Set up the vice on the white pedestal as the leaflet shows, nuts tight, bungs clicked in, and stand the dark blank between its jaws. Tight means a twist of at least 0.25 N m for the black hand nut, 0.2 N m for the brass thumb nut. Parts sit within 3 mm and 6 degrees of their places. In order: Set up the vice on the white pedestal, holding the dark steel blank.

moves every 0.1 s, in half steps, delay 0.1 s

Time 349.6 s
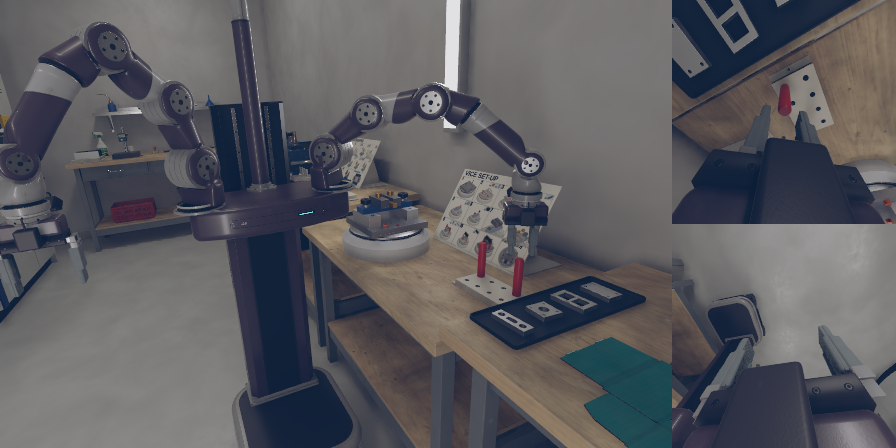C518 R363575413500600501408501462094e388468454 L617600476501600500404501527038e563504497

L498532501
L499520503
L499508503
hold
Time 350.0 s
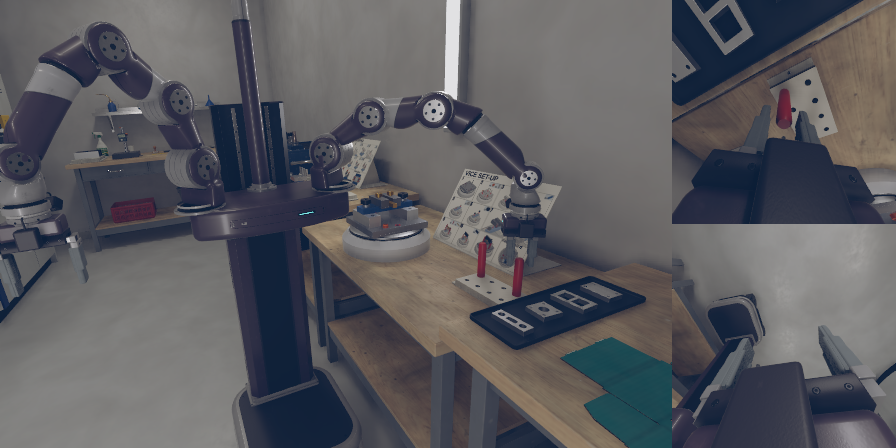C518 R363575413500600501408501462094e388468454 L617607476501600500404501526038e565508497

L498500501
hold
L498498501500500500462
hold
hold
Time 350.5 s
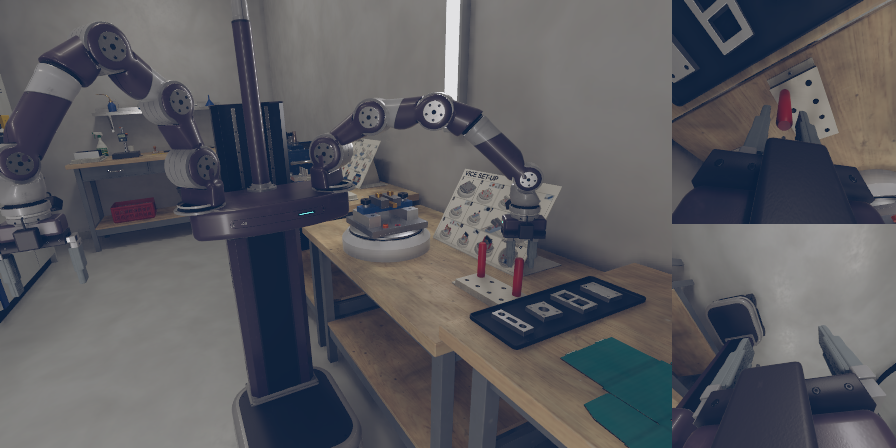C518 R363575413500600501408501462094e388468454 L617608476501600500403501526033e565509497

hold
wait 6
L496472502
L496446502
L494428507
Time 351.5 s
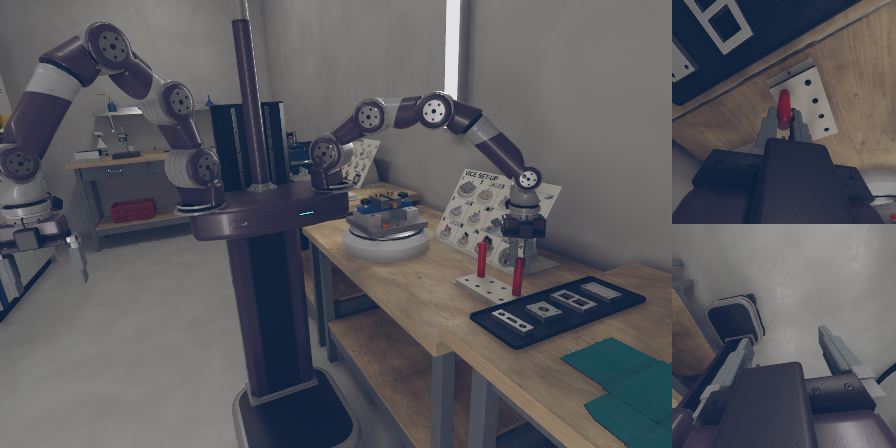C518 R363575413500600501408501462094e388468454 L617606476501600500403501526021e564507497

L489422515
L478420531500490500500
L468422548500482500500
L461422562500476500500
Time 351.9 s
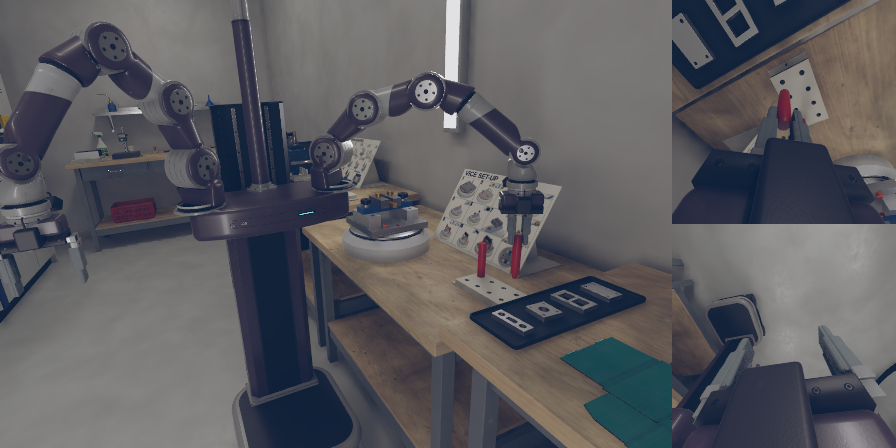C518 R363575413500600501408501462094e388468454 L614591480502600499403502524021e559495500

L455426568501476502500
L450438577501474502500
L445452583501472502500
L443472588501470502500
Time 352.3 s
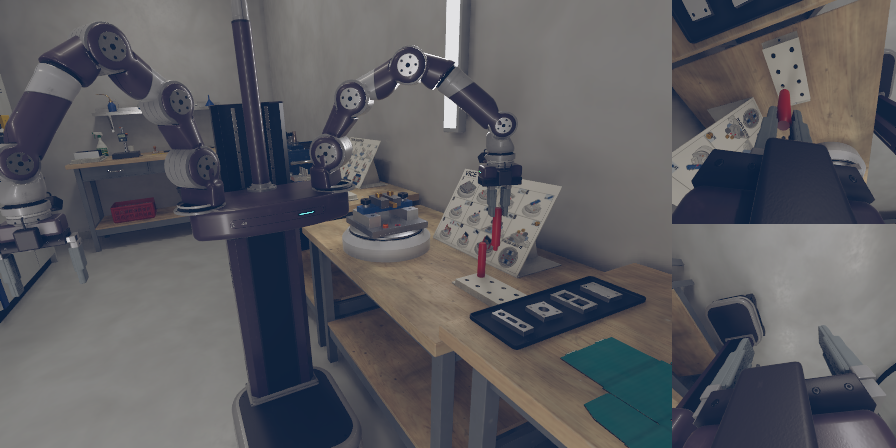C518 R363575413500600501408501462094e388468454 L605576494502600499400502506021e549479509

L440490592501468502500
L439502594501466502500
L439506594501468502500
L441508593501468502500
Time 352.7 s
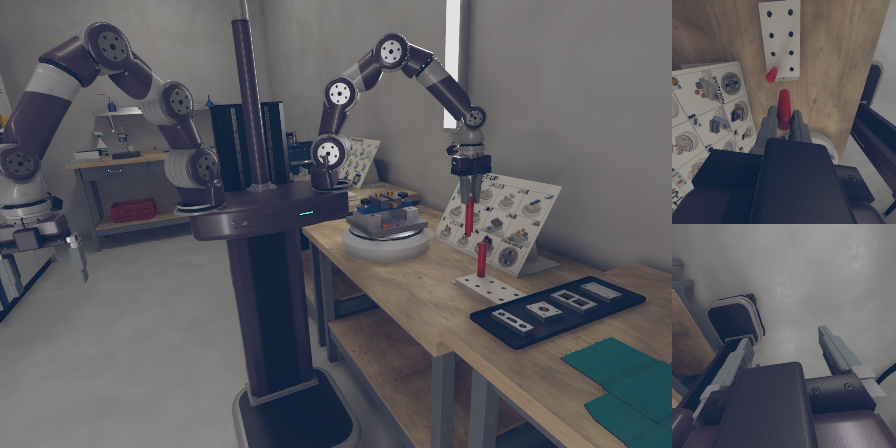C518 R363575413500600501408501462094e388468454 L593573513502600499402502483021e540471519

L441508593501468502500
L439508594501468502500
L439510594501468502500
L440512592501468502500
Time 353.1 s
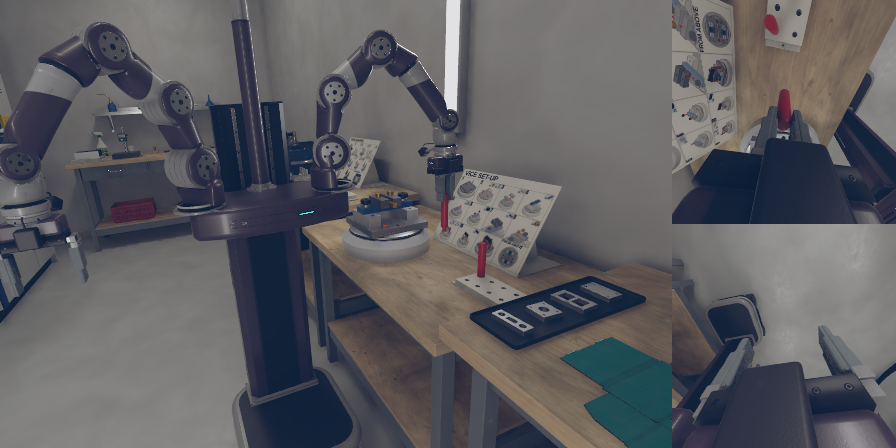C518 R363575413500600501408501462094e388468454 L580575532502600498408501460021e532467528

L441512589503468501500
L440512592503468501500
L440512592501468502500
L440514592501468502500
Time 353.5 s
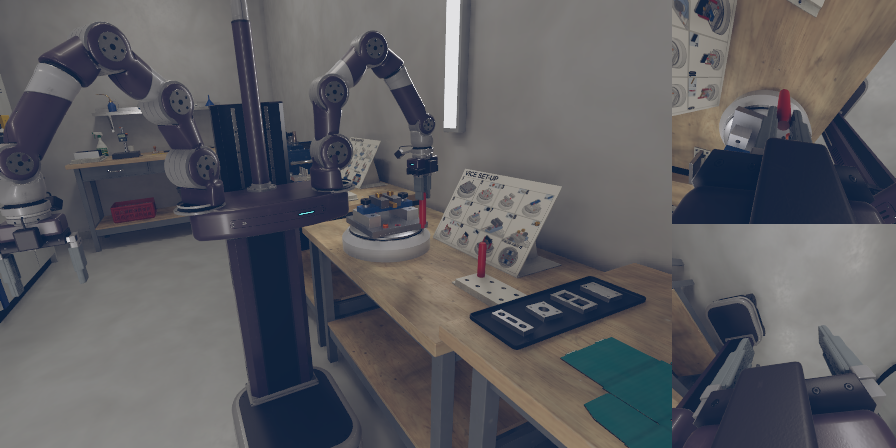C518 R363575413500600501408501462094e388468454 L568578552502600499420501440021e527467536

L443514588503468501500
L454510571503474501500
L467506550501482502500
L483504527
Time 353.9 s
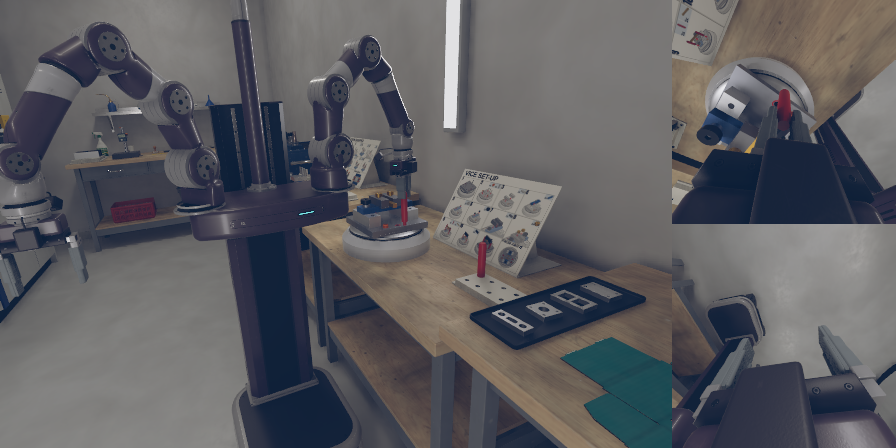C518 R363575413500600501408501462094e388468454 L556581570503600499435500424021e523468545

L496502510503498501500
hold
L500498500
hold
